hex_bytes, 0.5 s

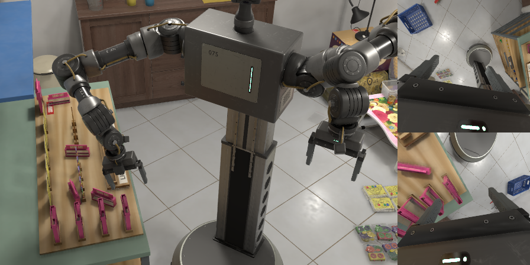R -224 1246 1266, 25 97 -4, 97 -25 1, 110. L 364 867 948, 0 100 0, -87 0 49, 110. Base. Camera 1439, 1 62 78, 100 -2 0

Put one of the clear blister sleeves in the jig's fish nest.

740748859A568BD569000800800800800800800000800800800
